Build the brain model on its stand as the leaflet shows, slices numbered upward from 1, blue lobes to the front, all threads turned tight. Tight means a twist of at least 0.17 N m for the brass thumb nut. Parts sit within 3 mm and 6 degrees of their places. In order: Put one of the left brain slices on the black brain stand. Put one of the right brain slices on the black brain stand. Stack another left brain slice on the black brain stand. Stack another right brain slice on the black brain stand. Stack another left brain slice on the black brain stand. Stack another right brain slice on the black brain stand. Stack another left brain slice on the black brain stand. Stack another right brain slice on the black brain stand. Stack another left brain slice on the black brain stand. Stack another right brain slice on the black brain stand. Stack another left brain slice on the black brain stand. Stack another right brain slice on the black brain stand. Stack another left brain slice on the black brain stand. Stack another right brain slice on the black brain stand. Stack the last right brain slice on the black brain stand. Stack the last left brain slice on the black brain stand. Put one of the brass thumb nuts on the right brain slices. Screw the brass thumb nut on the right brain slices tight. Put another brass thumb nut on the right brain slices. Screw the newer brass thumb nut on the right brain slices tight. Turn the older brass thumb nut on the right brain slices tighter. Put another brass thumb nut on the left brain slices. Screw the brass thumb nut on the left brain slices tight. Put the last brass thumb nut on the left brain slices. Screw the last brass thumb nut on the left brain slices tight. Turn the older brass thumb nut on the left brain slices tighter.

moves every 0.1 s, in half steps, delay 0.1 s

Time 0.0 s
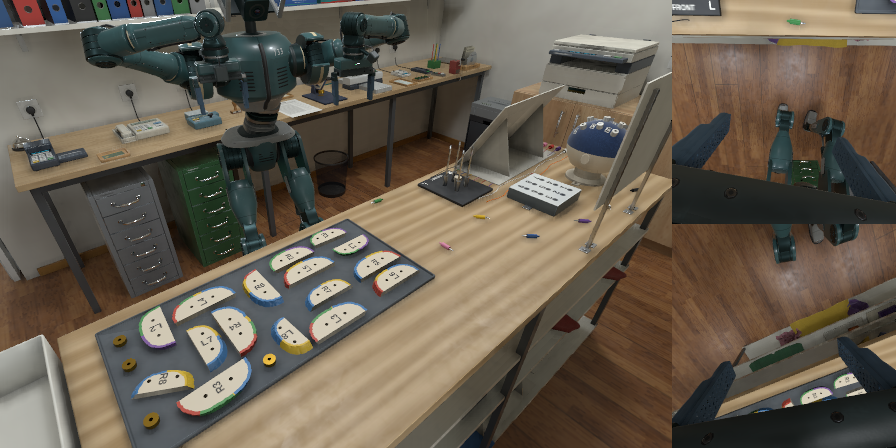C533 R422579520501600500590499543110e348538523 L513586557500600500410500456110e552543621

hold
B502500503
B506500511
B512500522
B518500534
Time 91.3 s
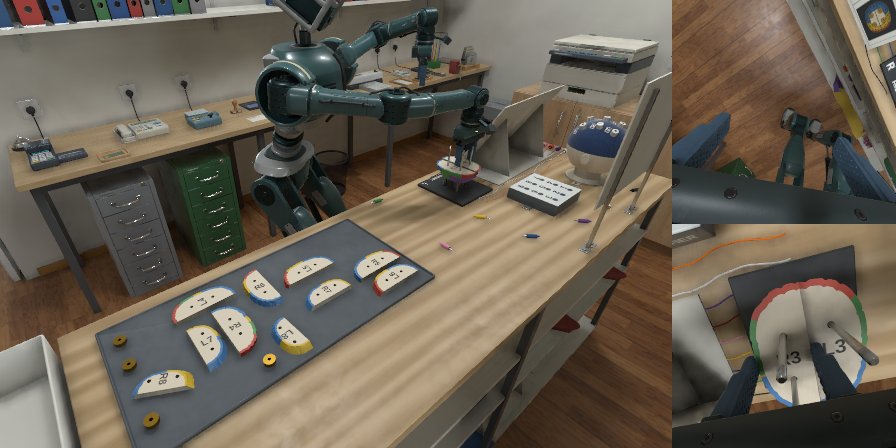C533 R607635547500600500421500439056e540578514 L582590636501600500488500401110e544558697

hold
hold
R498490498
R494470496
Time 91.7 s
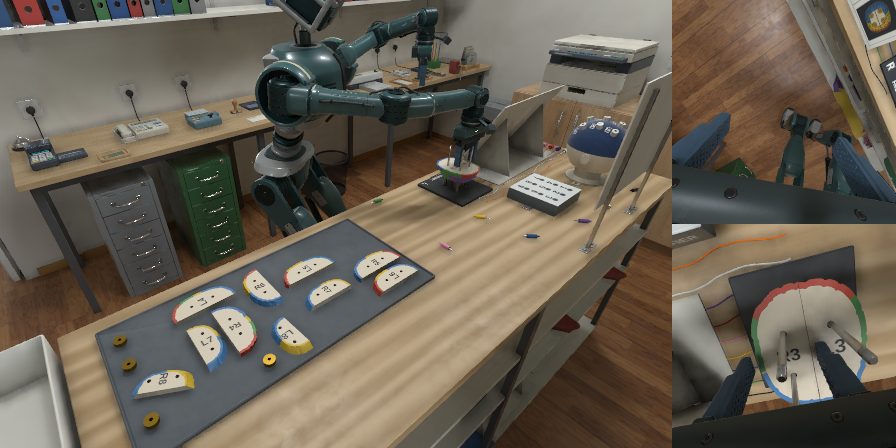C533 R607635547500600500421500439066e540578514 L582590636501600500488500401110e544558697

R475464481
R445480457
R420492434
R404496422
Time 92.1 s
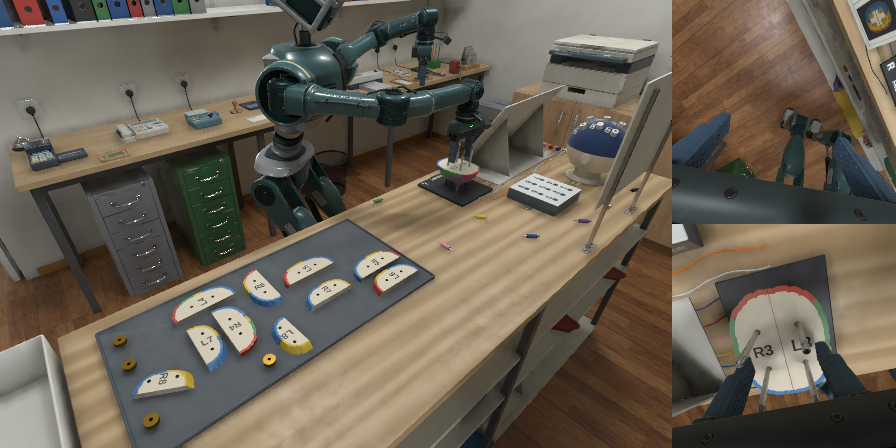C533 R598629541501600499421500439066e537575503 L582590636501600500488500401110e544558697

R398498419502502502500
R398504415502510502500
R400508413500518502500
R402510411500526502500
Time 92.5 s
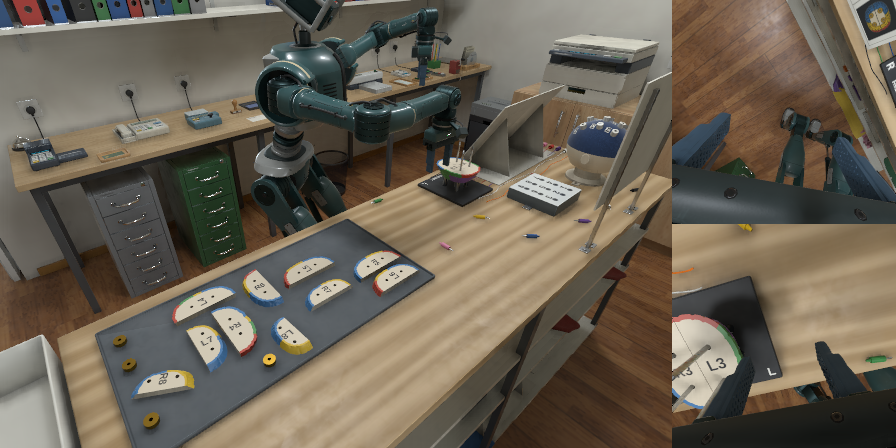C533 R576629523501600500418501443066e522575476 L582590636501600500488500401110e544558697

R404510408500528502500
R404510408500530504500
R406512408500530504500
R406512410500530502500
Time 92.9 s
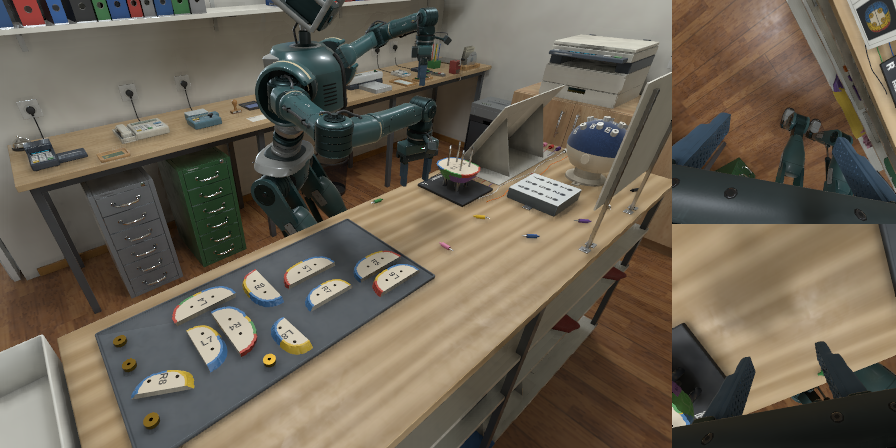C533 R555631503500600500408500462066e499576458 L582590636501600500488500401110e544558697

R404510410500530502500
R404510410500528502500
R404510410500528502500
R402512413500530502500
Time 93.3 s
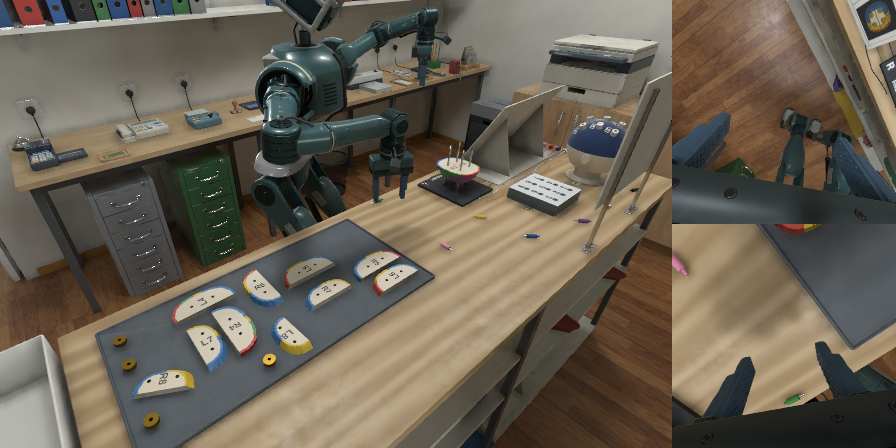C533 R534634483500600500401500483066e470576450 L582590636501600500488500401110e544558697

R402510417500530500500
R400510419498530500500
R398510419498530502500
R398510421500530502500e391484543
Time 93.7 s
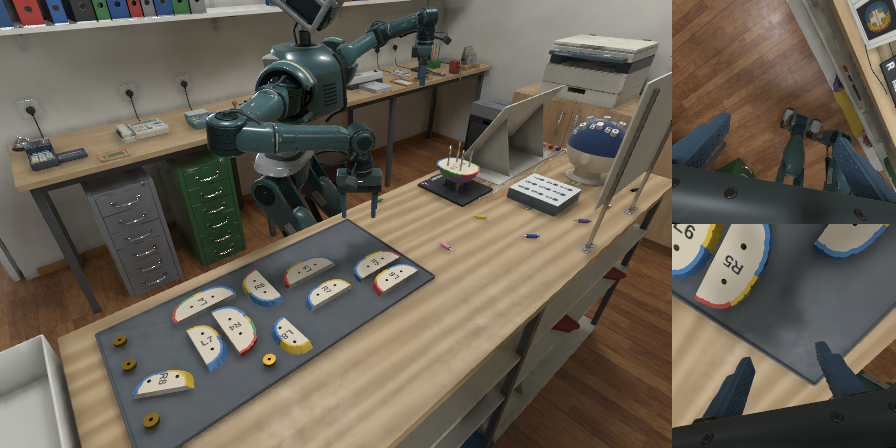C533 R511636464501600500400501507066e441572452 L582590636501600500488500401110e544558697

R396510423500528500500e401490551
R396510425500528500500e409490554
R394510427500530502500
R392510429500530502500
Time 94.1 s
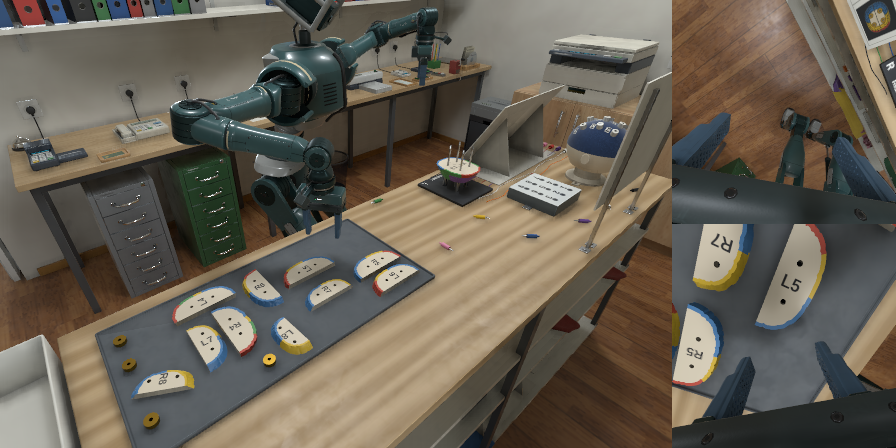C533 R488638447501600501404501529066e418569464 L582590636501600500488500401110e544557697

R392510431498528500500
R390510431498530500500e453496547
R388508433500530502500e467502537
R388510435500530502500e475504529
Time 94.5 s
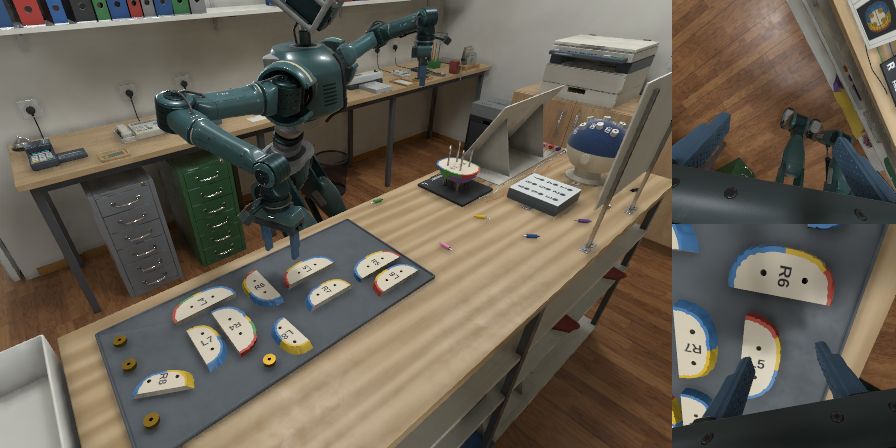C533 R463641432501600500414501550066e406567475 L582590636501600500488500401110e544558697

R388510433498530502500e483502520
R388510433498528500500e488504514
R394510437500528500500e496510504
R404510442500526502500e502510498
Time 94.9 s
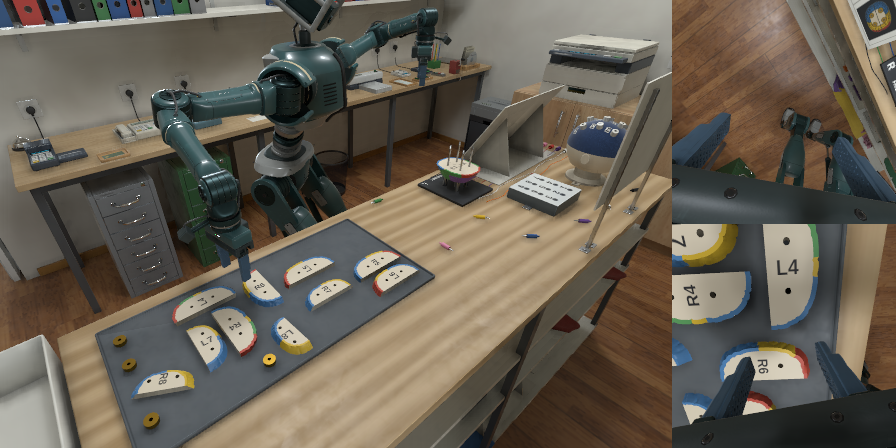C533 R438643418501600500427500568066e402568480 L582590636501600500488500401110e544558697

R423514454498520502500
R449520469498514500500
R471520481
R490510490500502502500
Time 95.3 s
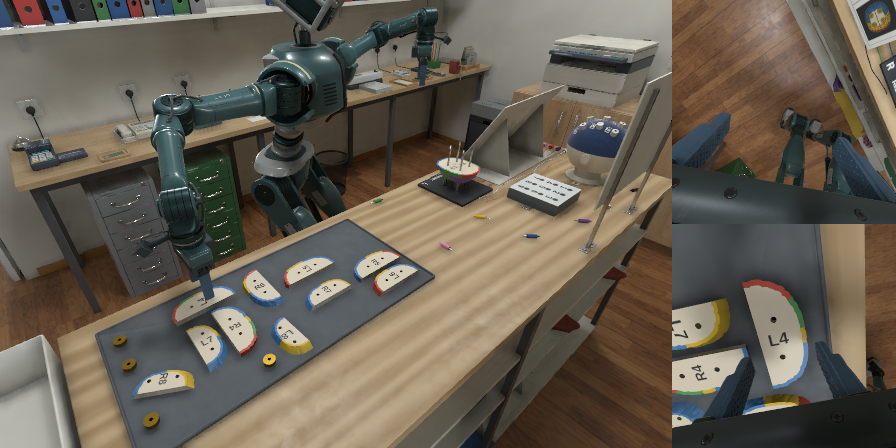C533 R423647409501600500437500578066e402570479 L582590636501600500488500401110e544558697

hold
hold
R498516500
R496534500498502500500
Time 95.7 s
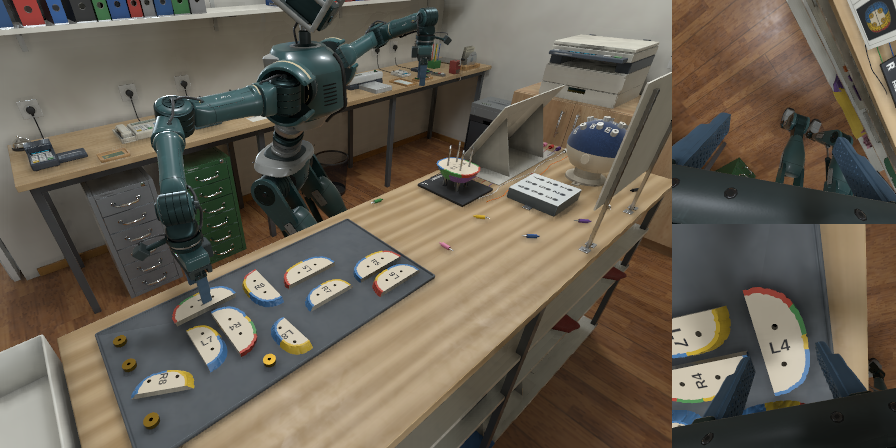C533 R422648409500600500437500578066e403571478 L582590636501600500488500401110e544558697

R500536500
R500528500
R500514500
R500504500
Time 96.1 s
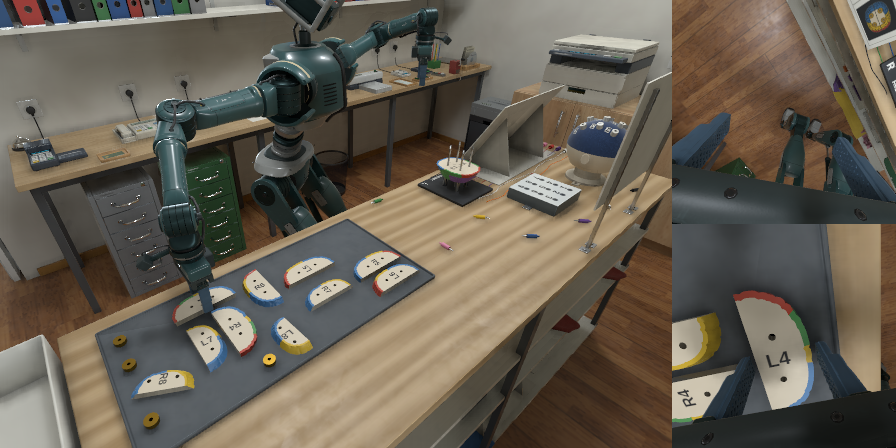C533 R422655409500600500438500579066e404573477 L582590636501600500488500401110e544558697

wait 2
R500500500500500500460
R500500500500500500460
R500500500500500500460
R500500500500500500490
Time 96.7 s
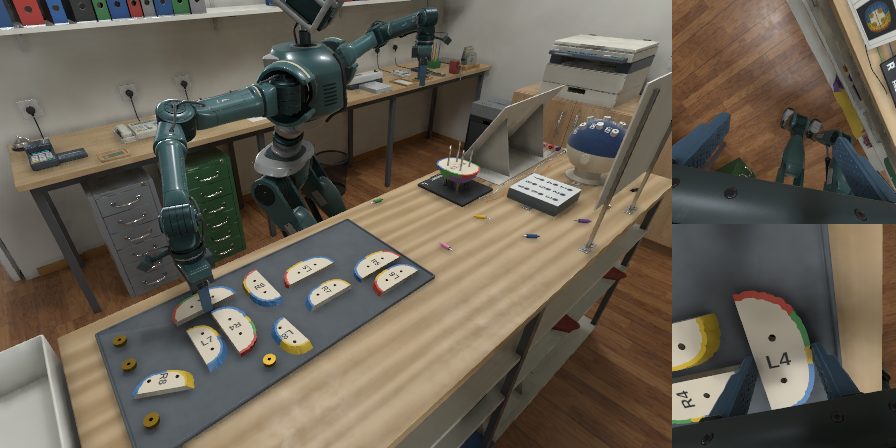C533 R422655408500600500438500579057e404573476 L582590636501600500488500401110e544558697

R502488502500500500490
R506466504500498500490e492492510
R526456515500494500500e488490514
R561462534500486500500
